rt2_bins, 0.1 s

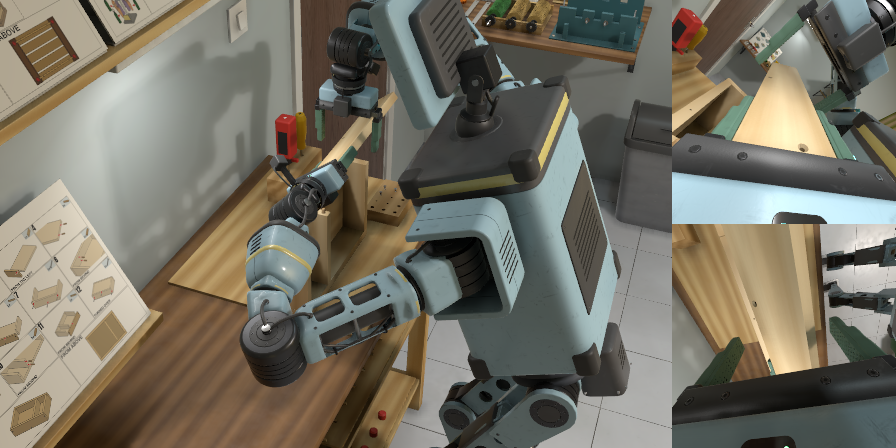R 378 -83 360, 1 -1 -100, -100 1 -1, 110. L 377 -16 347, -1 -100 -1, -79 1 62, 75. Base. Camera -193 1407 1281, 30 -76 -58, -93 -37 0

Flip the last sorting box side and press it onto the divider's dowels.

0 128 128 128 128 128 128 1 128 128 128 127 94 128 104 128 128 128
